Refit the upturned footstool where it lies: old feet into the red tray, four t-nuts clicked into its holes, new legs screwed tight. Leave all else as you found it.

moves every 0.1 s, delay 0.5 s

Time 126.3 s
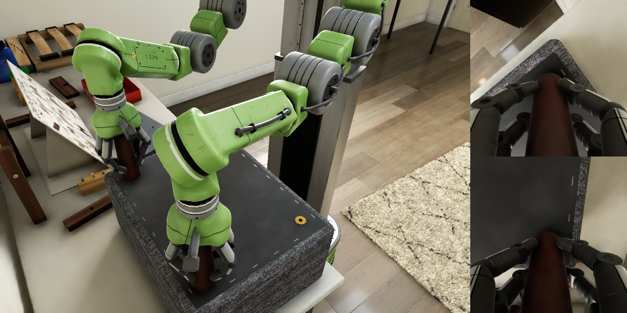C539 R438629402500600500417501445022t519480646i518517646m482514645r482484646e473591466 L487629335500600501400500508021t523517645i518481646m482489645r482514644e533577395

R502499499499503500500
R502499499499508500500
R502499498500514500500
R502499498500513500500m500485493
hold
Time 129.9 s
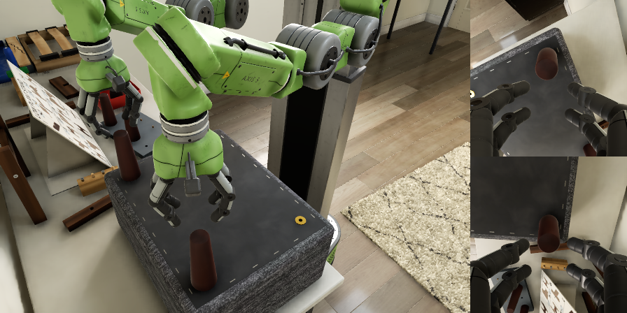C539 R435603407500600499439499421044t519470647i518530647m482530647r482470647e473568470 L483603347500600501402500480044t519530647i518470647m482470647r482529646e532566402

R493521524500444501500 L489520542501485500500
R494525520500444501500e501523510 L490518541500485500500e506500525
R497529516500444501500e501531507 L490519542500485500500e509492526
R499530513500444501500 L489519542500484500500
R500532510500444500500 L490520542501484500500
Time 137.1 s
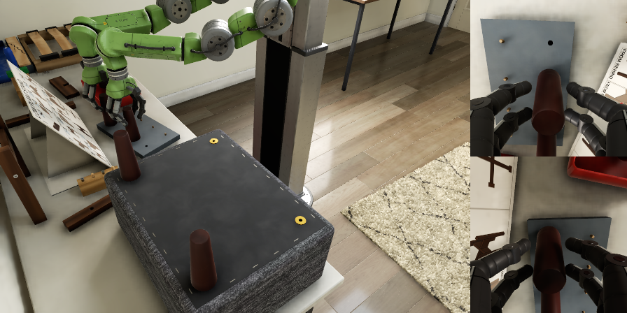C539 R384665519501600500566499575041t519472647i518528647m482528646r482472647e448592561 L411665496501600501435501424041t519528646i518472647m482472647r482528646e488598500

R501499500t500503500i500497500m500497500r500503500 Lt500497500i500503500m500503500r500498500
Rt500505500i500495500m500495500r500505500 Lt500495500i500505500m500505500r500496500
Rt500505500i500495500r500505500 Li500505500m500505500
Rt500505500i500495500m500495500r500505500 Lt500495500i500505500m500505500r500496500
Rt500505500i500495500m500495500r500505500 L501499500t500495500i500505500m500505500r500496500
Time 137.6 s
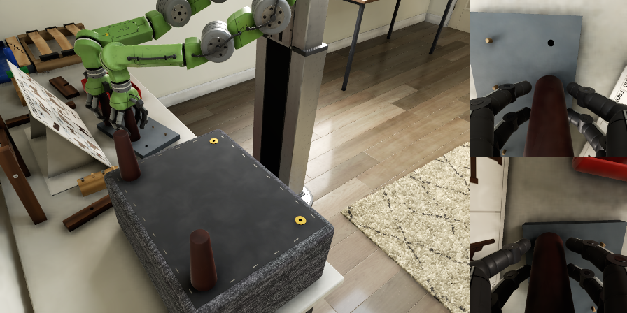C539 R384671519500600500566500575041t519472647i518528647m482528647r482472647e448594561 L411671496500600501435501424041t519529646i518472647m482472647r482528646e488598500

Rt500505500i500495500m500495500r500505500 Lt500495500i500505500m500505500r500496500
Rt500505500i500495500m500495500r500505500 Lt500495500i500505500m500505500r500496500
Rt500505500i500495500m500501500r500500499 Lt499500500i500505500m500501500r500496500
Rt500503498i500495498m500495498r500505498 Lt500499500i500501500m500501500r500500501
Rt500510496i500485494m500483494r500516494 Lt500491497i500511496m500512496r500490497
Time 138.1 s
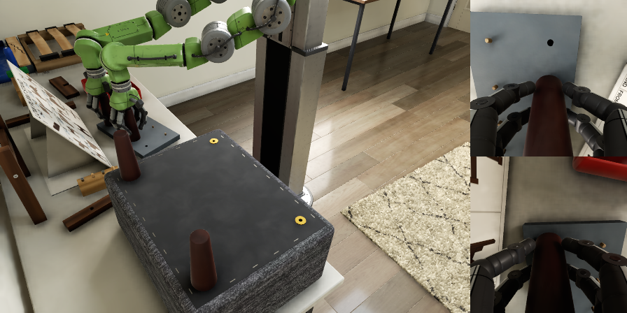C539 R384671519500600500566500575027t519479647i518522647m482522647r482478647e448594561 L411671496500600501435500424027t519521646i518478647m482478647r482523646e488598500

Rt500514494i500479491m500476491r500523492 Lt500483493i500521490m500523490r500479491
Rm500479492r500521492 Lt500479490i500529485m500530485r500471486
Li500528487r500473487
Lm500528487
Lt499482492i500527487
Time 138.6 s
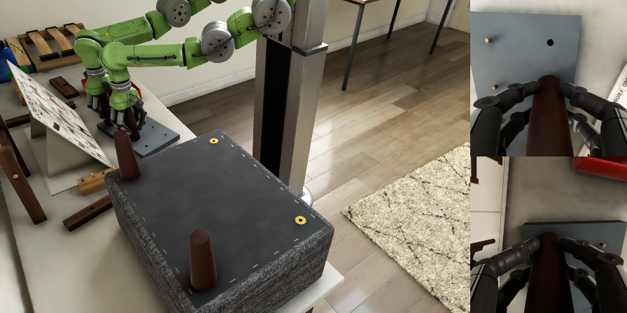C539 R384671519500600500566500575019t519483646i518518646m482519646r482481646e448594561 L411671496500600501435500424021t519519647i518482647m482481647r482520647e488598500

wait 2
R501497500 L501496500
R501494500 L501493500
R501489500 L501489500
R502484500 L502485499
R505482497 L506480494
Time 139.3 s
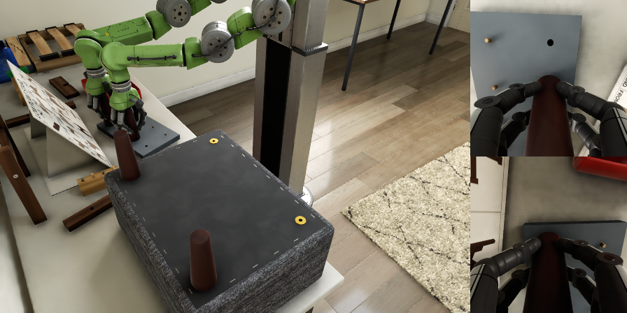C539 R384671519500600500566500575017t519484646i518517646m482518646r482482646e448594561 L411671496500600501435501424016t520516645i518484646m482483646r482518646e488598500

R510482493t499515493i500478490m500478490r500523490 L511475487
R518482487t499517492i500476488m500475488r500526488 L519471477
R525482481500498500500t499518492i500473487m500472487r500528487 L525468468500498500500
R529483478500494500500 L529467463500490499500
R530484478501488500500 L529466461500480499500
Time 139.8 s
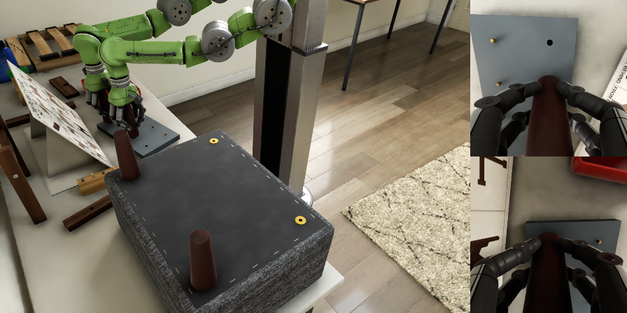C539 R385666519500600500566500575017t519484646i518517646m482518646r482482646e449593561 L412665495500600501435500424016t520516645i518484646m482483646r482518646e489598500

R529484478500481500500 L528467462500469499500
R529484478500477499500 L528468462499461499500
R528484478500475499500 L528468463499457499500
R529484478500474500500 L529467462500455499500
R529485479500474500500 L529467462500455499500
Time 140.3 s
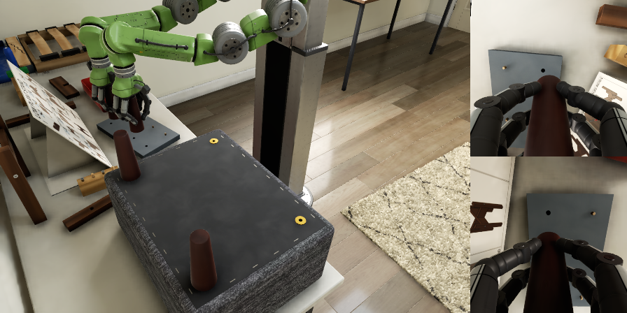C539 R396657510500600500559500581016t519485646i518516646m482518646r482482646e456591560 L423649479499600501446500416016t520516645i518484646m482483646r482518646e499597494

R529484479500474500500 L529467462500455499500
R529484479500474499500 L529470462500456499500
R528485479500474499500 L531474461500456499500
R528484478500474499500 L534481458500456499500
R528485479500475500500 L535488457500456499500i501526488m501527487r501473487
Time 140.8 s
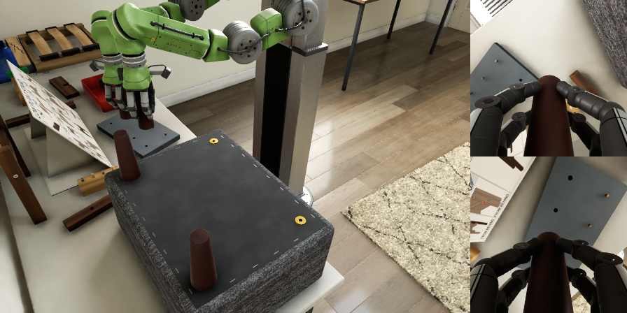C539 R411649498499600500518500598016t519485646i518516646m482518646r482482646e461587557 L437633460499600500517500402016t520516645i518484646m482483646r482518646e506594488

R528484478499475500500 L536494457500456499500
R528484479499475499500 L537497458500456499500
R528484479500474499500 L538498459500457499500
R528484479500474500500 L538498459500457499500
R528484479500474500500e506493486 L539498460499457499500
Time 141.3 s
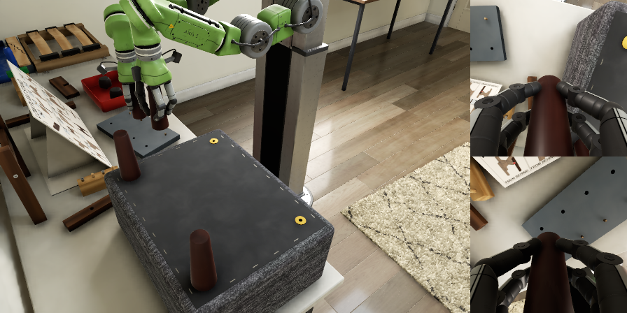C539 R426642486500600501472499596016t519485646i518516646m482518646r482482646e465583552 L453621439499600500582501443016t520516645i518484646m482483646r482518646e512587482

R528484479499475499500 L540499462499457499500i501526488m501527487r501473487
R528484480499475499500 L541498463499456500500i501526488m501527487r501473487
R528484480500475500500 L542497464499456500500i501526488m501527487r501473487
R528484480500474500500 L544498466499457499500i501526488m501527487r501473487
R529484479499474500500i501473487m501472487r501528487 L545498468500457499500i501526488m501527487r501473487
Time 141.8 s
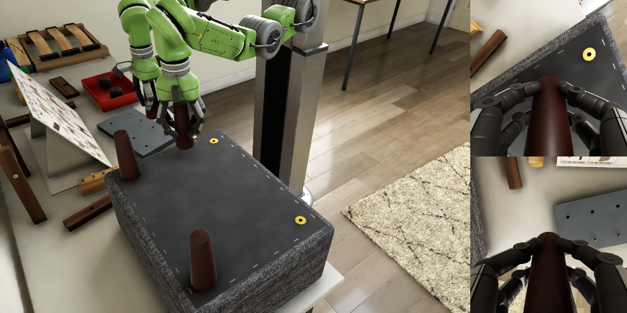C539 R440634474500600501431499573016t519485646i518516646m482518646r482482646e468578546 L473621416500600501598500518016t520516645i518484646m482483646r482518646e517585473

R528485479499475499500i501473487m501472487r501528487 L546498470500457500500i501526488m501527487r501473487
R528486479500475499500t498518492i501473487m501472487r501528487 L547497471499457500500i501526488m501527487r501473487
R529487479500474500500i501473487m501472487r501528487e508500477 L548497473499456499500t498482493i501526488m501527487r501473487e516484486
R530489479499474500500i501473487m501472487r501528487e506508486 L549498475499457499500i501526488m501527487r501473487e518478489
R530492479499474500500i501473487m501472487r501528487 L550497478499457499500t498482492i502526487m502527486r502473486
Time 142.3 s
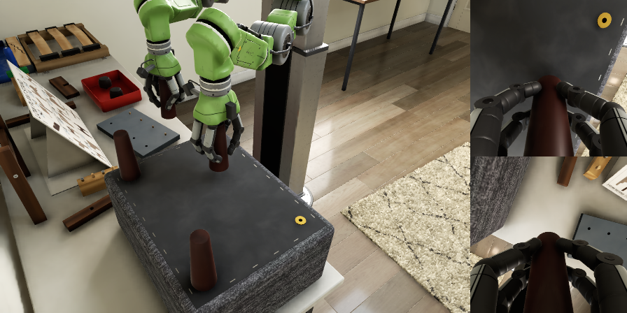C539 R455626463500600500406500534016t519485646i518516646m482518646r482482646e472571538 L495621397500600501556499583016t520516645i518484646m482483646r482518646e523585463

R529494480500474500500i501473487m501472487r501528487 L551498481499457499500i502526488m502527487r502473487
R526494480500475500500i501473487m501472487r501528487 L546498483499456499500i502526488m502527487r502473487
R523496483499475499500i501473487m501472487r501528487e509494482 L540498486499458499500i502526488m502528487r502473487e509503490
R517497488499479499500i501473487m501472487r501528487 L529497491499465500500i502526488m502528487r502473487
R511498494499485500500i501473487m501472487r501528487e505501491 L520498495500474500500i502526488m502528487r502473487e506500494
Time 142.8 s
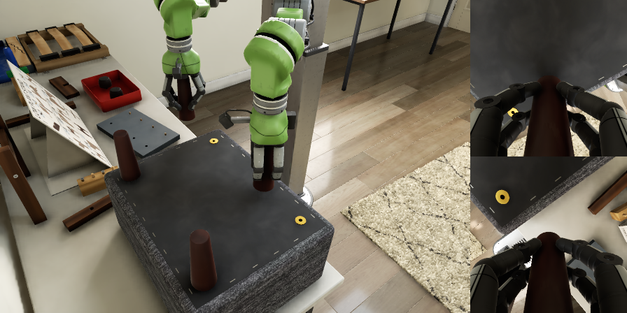C539 R470621451500600500401500488016t519485646i518516646m482518646r482482646e478569527 L520620382500600501481499598017t519516646i518484646m482483646r482518646e532579455

R505497499499492500500i501473487m501472487r501528487 L510497498500485500500i502526488m502528487r502473487
R502498501i501473487m501472487r502528487 Li502526488m502528487r502473487
Ri502473487m502472487r502528487 Li502526487m502528486r502473486
Ri502473487m502472487r502528487 L500499502499501499500i502526487m502528486r502473486
Ri502473487m502472487r502528487 Li502526488m502528487r502473487
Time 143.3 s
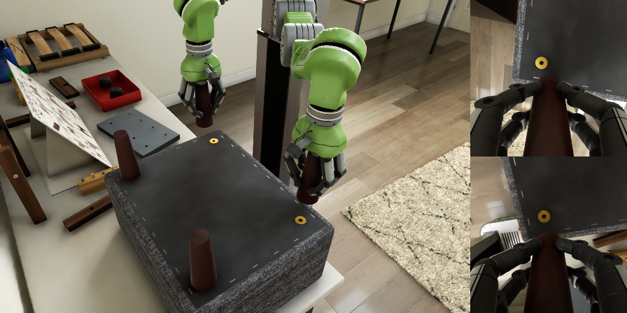C539 R480619442500600500413500451016t519485646i518516646m482518646r482482646e482565519 L539620375500600501424499565017t519516646i518484646m482483646r482518646e539580449

Ri502473487m502472487r502528487 Li502526488m502528487r502473487
Ri502473487m502472487r502528487 Li502526488m502528487r502473487
Ri502473487m502472487r502528487 Li502526487m502528486r502473486
R500499503i502473487m502472487r502528487 L500498503i502526487m502528486r502473486
R499499504i502473487m502472487r502528487 L499497504i502526487m502528486r502473486
